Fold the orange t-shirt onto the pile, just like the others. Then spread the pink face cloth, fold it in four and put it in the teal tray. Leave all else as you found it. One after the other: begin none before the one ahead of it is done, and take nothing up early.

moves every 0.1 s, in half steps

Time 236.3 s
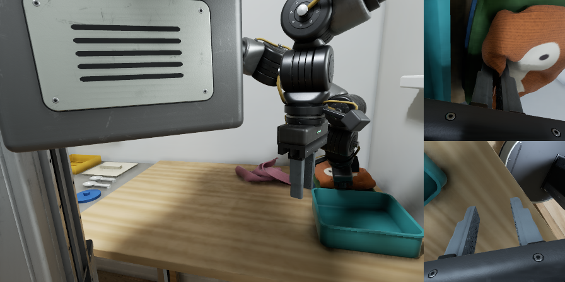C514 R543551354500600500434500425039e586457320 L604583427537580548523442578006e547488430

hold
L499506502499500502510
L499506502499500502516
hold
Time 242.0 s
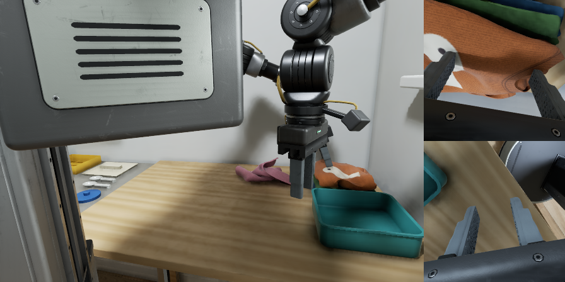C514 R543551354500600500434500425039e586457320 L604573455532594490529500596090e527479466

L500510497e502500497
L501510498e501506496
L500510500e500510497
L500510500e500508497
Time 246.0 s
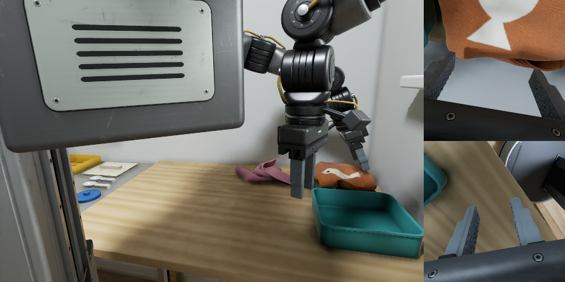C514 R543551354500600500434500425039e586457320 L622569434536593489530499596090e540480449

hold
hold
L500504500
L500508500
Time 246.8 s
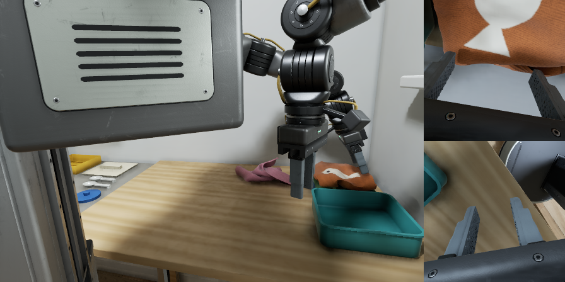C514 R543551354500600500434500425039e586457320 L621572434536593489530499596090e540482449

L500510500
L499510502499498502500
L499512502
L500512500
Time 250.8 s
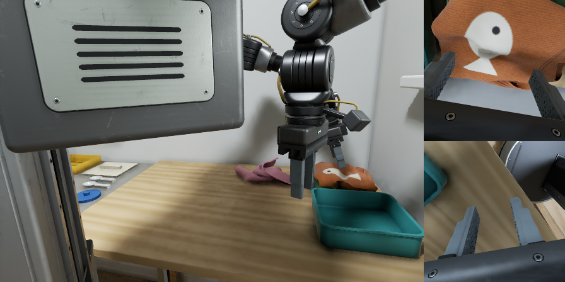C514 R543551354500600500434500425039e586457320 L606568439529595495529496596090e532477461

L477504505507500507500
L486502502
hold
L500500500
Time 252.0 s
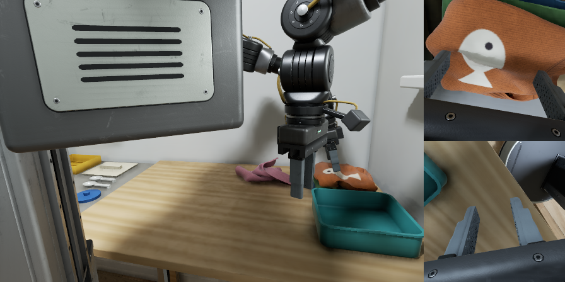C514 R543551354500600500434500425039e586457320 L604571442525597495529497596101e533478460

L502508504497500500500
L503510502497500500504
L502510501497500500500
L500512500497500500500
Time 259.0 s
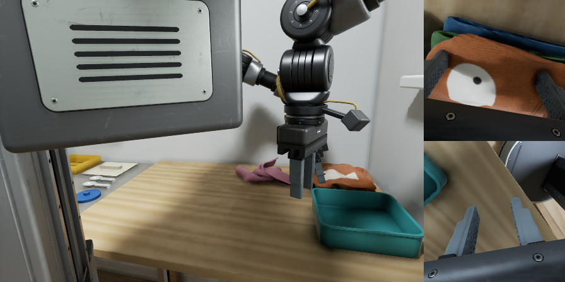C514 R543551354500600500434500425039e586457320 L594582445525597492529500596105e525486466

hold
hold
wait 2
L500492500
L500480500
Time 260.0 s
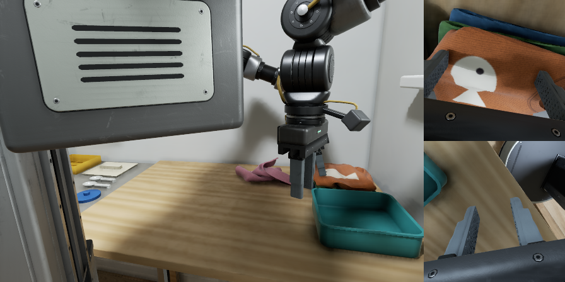C514 R543551354500600500434500425039e586457320 L594575445525597492529500596104e524482468

L509468501501500498500
L514470500500502497500
L520472502
L525474503500500497500
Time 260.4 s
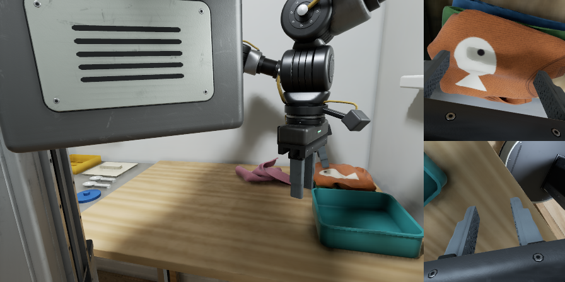C514 R543551354500600500434500425039e586457320 L597569446526596492530500595102e525478468

L526478501
L523484502500500497497
hold
L504498501
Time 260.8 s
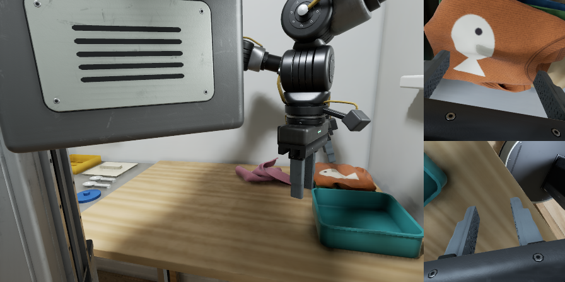C514 R543551354500600500434500425039e586457320 L602565446528596492530500596102e527477467

L500498500
hold
hold
hold
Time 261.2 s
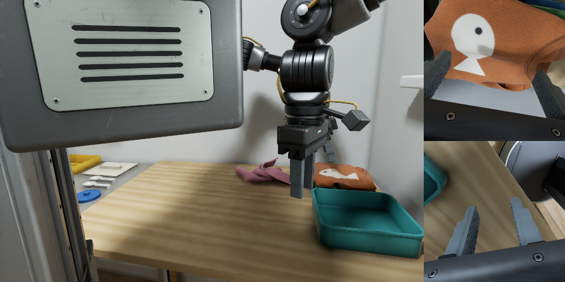C514 R543551354500600500434500425039e586457320 L602565446528596492530500596099e527477467

L516502502498500499500
L532502503
L542506503500498497500
L547508504499498494497
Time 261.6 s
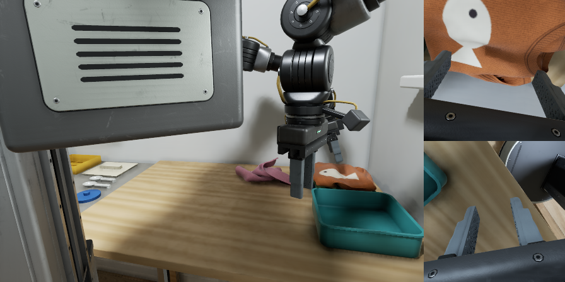C514 R543551354500600500434500425039e586457320 L609566447530595491529500596099e531478462

L545512502499500494500
L539514503499500494496
L534520504
L529524504
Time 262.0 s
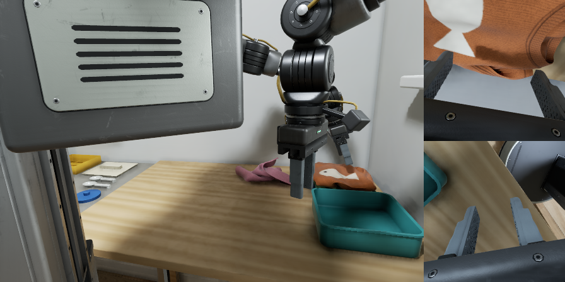C514 R543551354500600500434500425039e586457320 L617570448532594490529500596095e537481454

L520528502
L514528500
L509518501
hold
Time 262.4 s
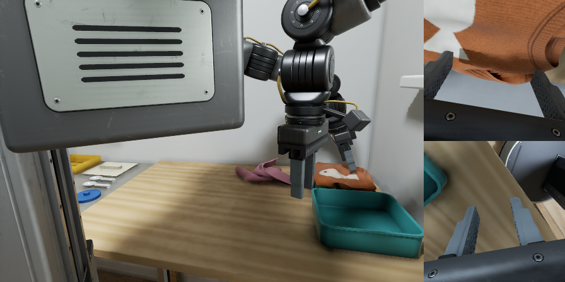C514 R543551354500600500434500425039e586457320 L620575448532594490529500596095e541485446

hold
hold
hold
L500504500
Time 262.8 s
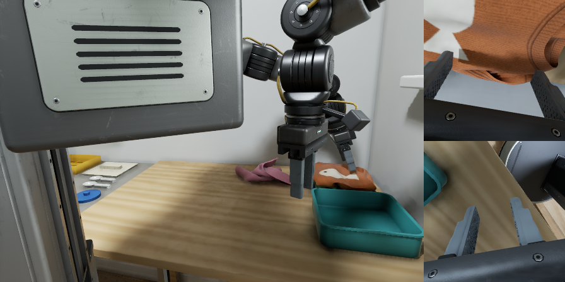C514 R543551354500600500434500425039e586457320 L620575448532594490529500596095e541485446

L500510500
L498512499
L500510500
L500510500
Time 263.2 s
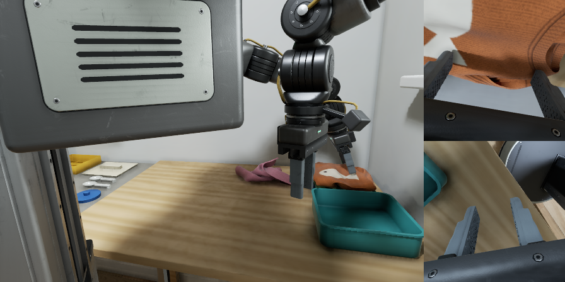C514 R543551354500600500434500425039e586457320 L620577448532594490529500596095e541487445

L498510499
L500510500
L500512500
L498512499
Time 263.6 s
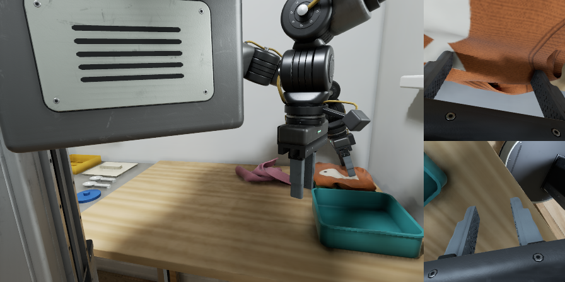C514 R543551354500600500434500425039e586457320 L620580448532594490529500596095e541489443

L500510500
L500510500
L500510500
L500512500
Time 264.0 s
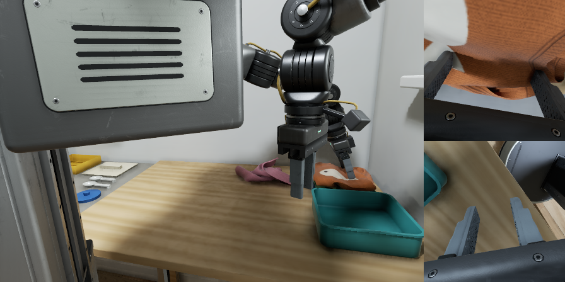C514 R543551354500600500434500425039e586457320 L620582448532594490529500596095e542491441

L500512500
L500512500
hold
L500500500
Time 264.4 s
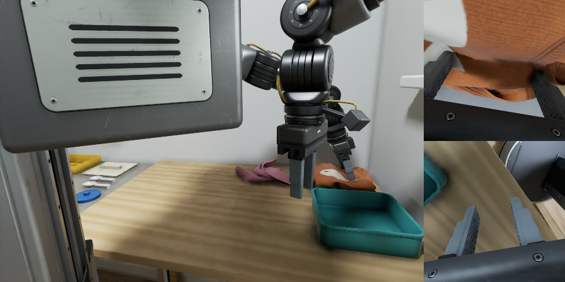C514 R543551353500600500434500425039e586457320 L620583448533594490529500596095e542492439

L500500500500500500500
hold
hold
hold
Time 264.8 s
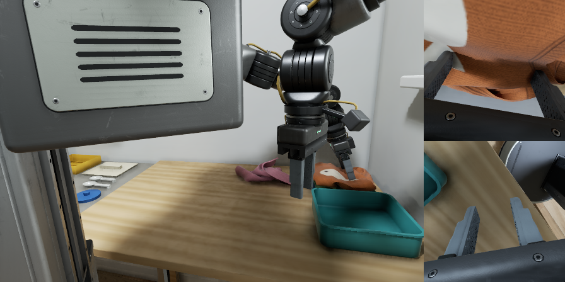C514 R543551354500600500434500425039e586457320 L620582448533594490529500596095e542491440

hold
L506502499
L512496496
L512486496
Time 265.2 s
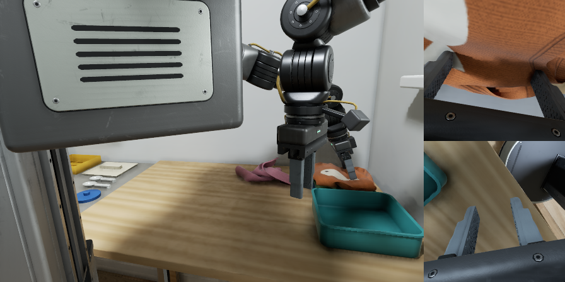C514 R543551354500600500434500425039e586457320 L622582447533594490529500596095e543492437

L507474497501500498497
L501466498
L499462502500500500497
L494464501500500503500
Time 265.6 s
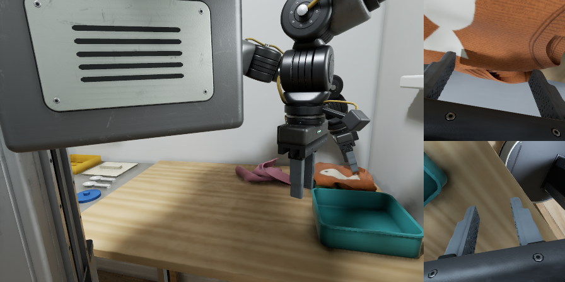C514 R543551354500600500434500425039e586457319 L622575447533594490529500596089e542487443

L488468496504500505500
L480466493505500503500
L473468493505500503495
L466468493504500505500
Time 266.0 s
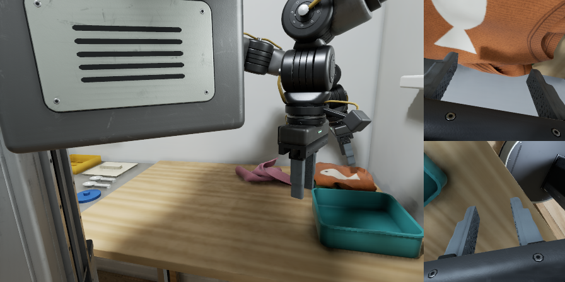C514 R543551354500600500434500425039e586457319 L617567446530595494529497596084e539481451

L460470491504500505496
L461472489504500505500
L462474488504500505496
L464476489504500505500
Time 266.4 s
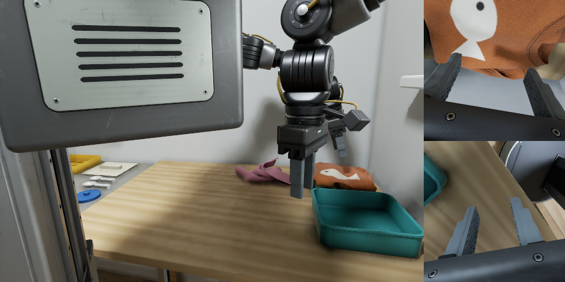C514 R543551354500600500434500425039e586457320 L609561444527596497529495596076e534477459

L463478491504500505497
L464480489503500507500e490480515
L464480489503500507497e491480513
L462482488504500505500e490484515
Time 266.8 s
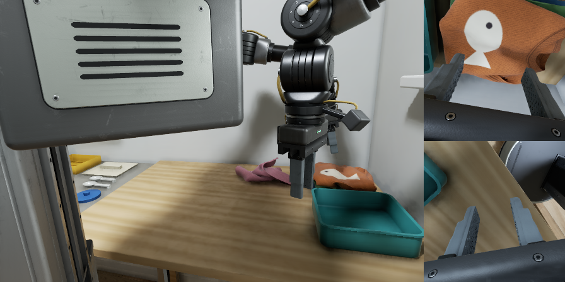C514 R543551354500600500434500425039e586457320 L600557442523597500529493596070e531473463

L464484489504500505497
L464486489501500506500
L464488489501500506497
L464488489502500504500
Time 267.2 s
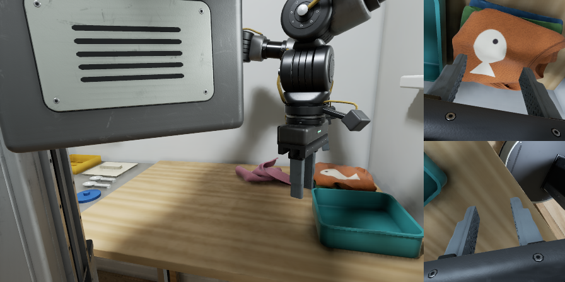C514 R543551354500600500434500425039e586457320 L592554439520598502529492595064e528471466

L466488488502500504500e494482508
L469492488502500504500e497482505
L470494491502500504496e497482505
L471494492502500504500e500480503
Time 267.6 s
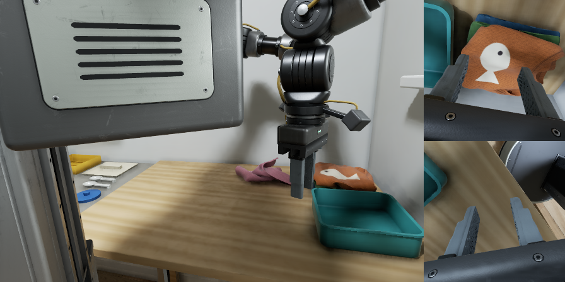C514 R543551354500600500434500425039e586457320 L585552437517598504529491595060e527467468

L476496493502500504500e499484502
L485496494e503490500
hold
hold
hold
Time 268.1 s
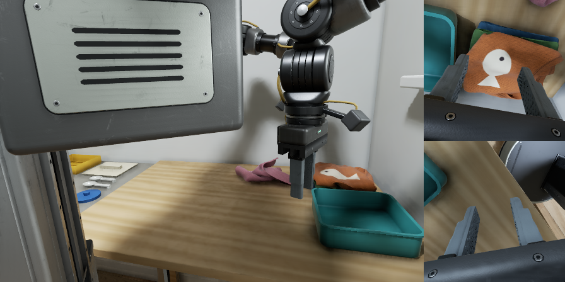C514 R543551354500600500434500425039e586457319 L583551436516599504529491595060e527465468

L491498513499500502500
L479494527499500504500e483486517
L471492534499500504500e476482520
L469492537498500506503
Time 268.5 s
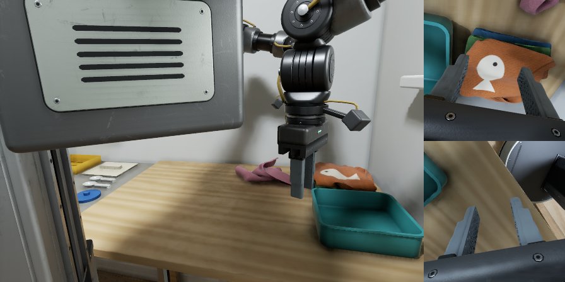C514 R543551354500600500434500425039e586457320 L579550441514599504529492595060e523463472

L466494537498500506500
L464494541498500506500e468482524
L462494544500500507500
L458494546500500507500
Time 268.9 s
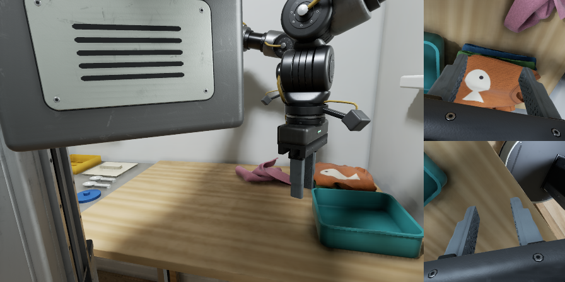C514 R543551354500600500434500425039e586457320 L571549450509600503529495595063e516460477

L453496545499498509500e464480523
L452498547499498509503e466476520
L453498545500500507500e462488522
L454500544500500507500e463496521
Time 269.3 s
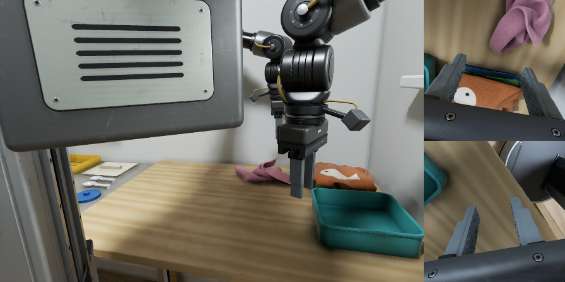C514 R543551354500600500434500425039e586457320 L561548460503600502529497596066e508457482

L453502542500500507500
L453504542500500507500
L452504540500500507500
L455504536501500506503
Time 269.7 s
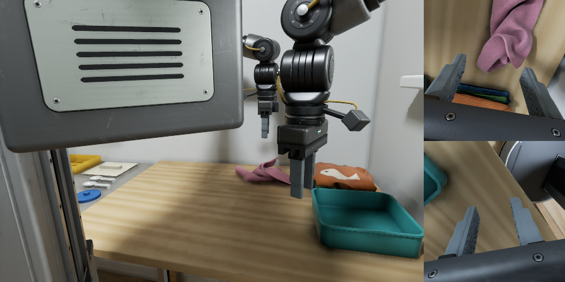C514 R543551354500600500434500425039e586457320 L551549469498600502529499596066e499457486

L458506534501500506500
L462506529499500504500
L465506524499500504500
L469506522501500506500
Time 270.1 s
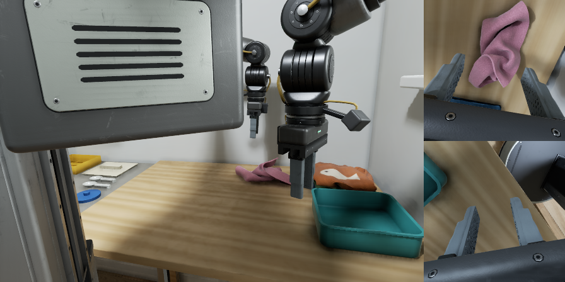C514 R543551354500600500434500425039e586457320 L542551476495600501529500596069e492458489

L482502514
L495500504
hold
hold
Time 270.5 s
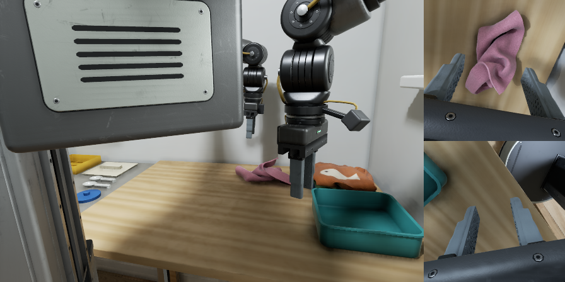C514 R543551354500600500434500425039e586457320 L540551478493600502529500596069e491458490

L507500500500508500500
L514500500499516502500
L517502500499520502500
L519502501499524502497e520492492
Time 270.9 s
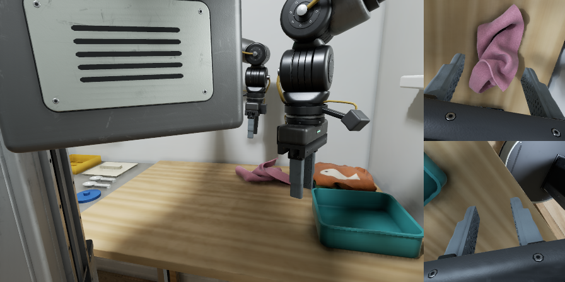C514 R543551354500600500434500425039e586457320 L542551478492600502539501592069e494458489

L520504499497526500500e525492489
L520504499497526500500
L520506499499528502500
L522506501498530503500
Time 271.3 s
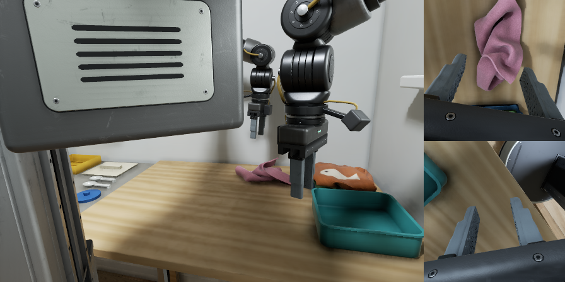C514 R543551354500600500434500425039e586457320 L547552478492600502557503582066e499457487

L523506502498530503500
L523508502499532502496
L522508501499532502500
L523510499498534503500
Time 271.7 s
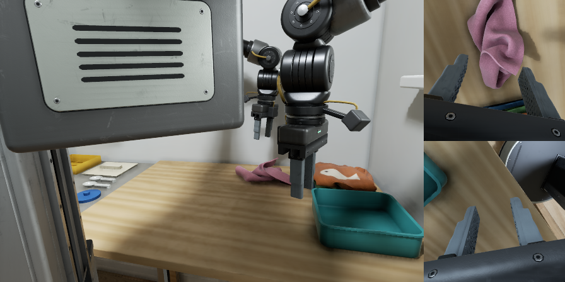C514 R543551354500600500434500425039e586457320 L552554479490599502575506566062e505457484

L522510501498534503500
L522510501497536500497
L519512501496536502500
L517512500498534503500
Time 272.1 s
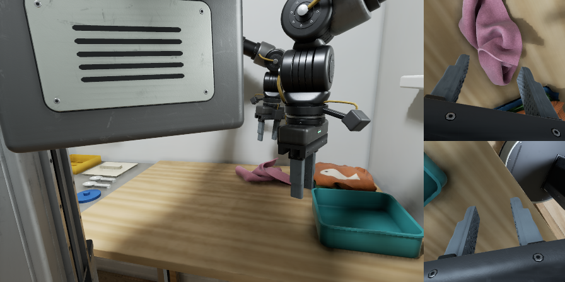C514 R543551354500600500434500425039e586457320 L556557479489599503590509543059e511458480

L517512500498534503500
L517514500496534502500
L517516500496534502500
L516516502498532503497
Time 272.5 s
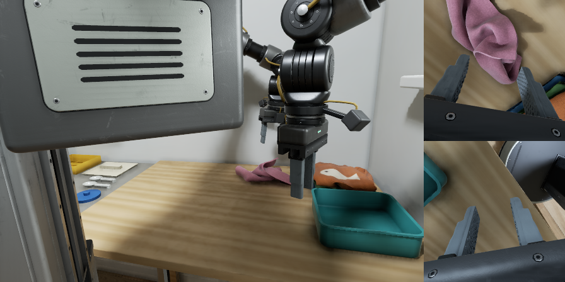C514 R543551354500600500434500425039e586457320 L560560479487599503598512517059e517460477

L514516500498530503500
L512518501498530503500
L512516501496528502500
L510516500496526502500
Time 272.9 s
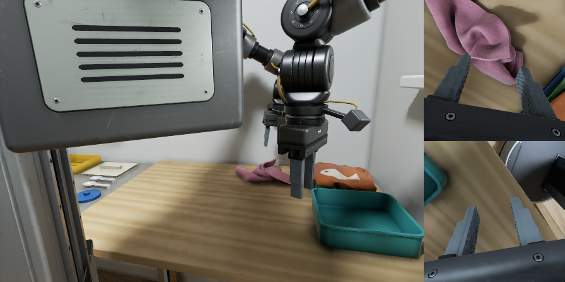C514 R543551354500600500434500425039e586457320 L563564479485599504599515495056e521462473

L510516500498526503500
L509516501498524503500e515518486
L507514500498522503500e510522490
L504512501499518502500e506512492
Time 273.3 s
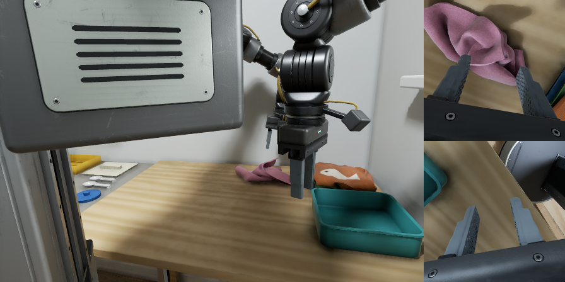C514 R543551354500600500434500425039e586457320 L565567479484599505596517476056e525466470

L503508500500510500500
hold
L500500500500500500500
hold
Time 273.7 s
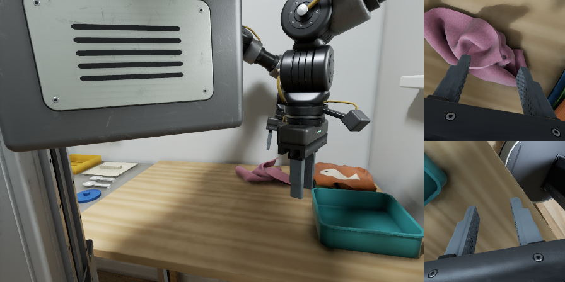C514 R543551354500600500434500425039e586457320 L566568479484599505594517472056e526466469

hold
L498506499500502500500
L498512499498506499497
L496516499497508500500
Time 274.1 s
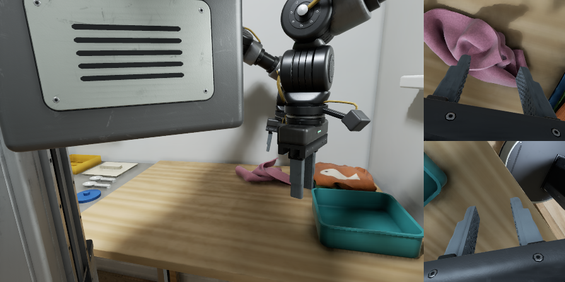C514 R543551354500600500434500425039e586457320 L565570479484599505593517469054e526467469

L494520501499510502500e498520499
L496522499499510502500e496526499
L496524499497510500500
L494524501498510499500
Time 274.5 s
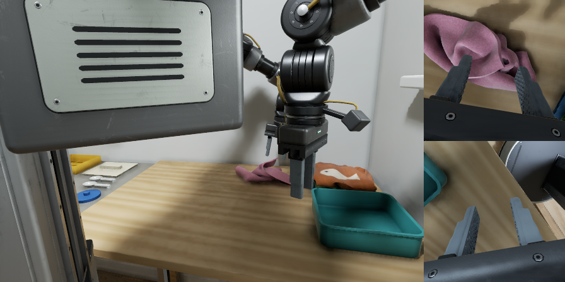C514 R543551354500600500434500425039e586457320 L564575479483599504591517461053e525472469

L494522501500512500497
L496522499499510502500
L497520498497508500500
L497518500498508499500
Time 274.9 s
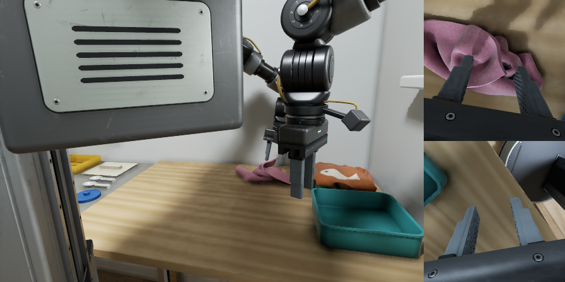C514 R543551354500600500434500425039e586457320 L563580479483599505587517454050e526475468

L496514502500508500500
L497508500
hold
hold
L498500499500500500488
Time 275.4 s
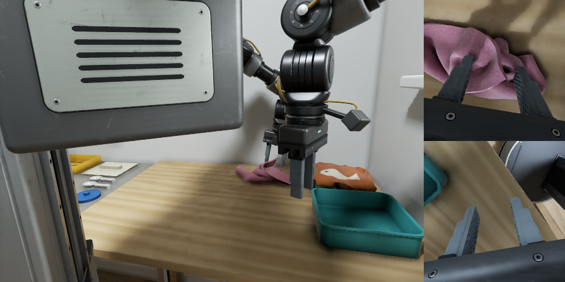C514 R543551354500600500434500425039e586457320 L563582479483598505586517452050e526476468

hold
hold
hold
L500498500500500500487
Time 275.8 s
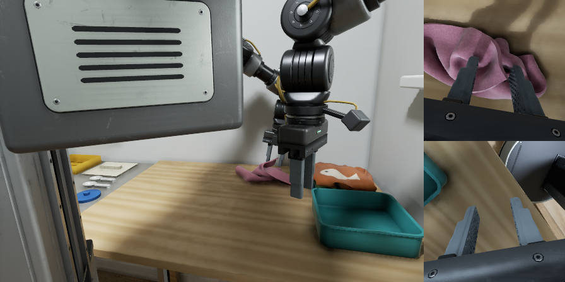C514 R543551354500600500434500425039e586457320 L563582479483598505586517452031e526476468

hold
hold
hold
L500500500500500500487
hold
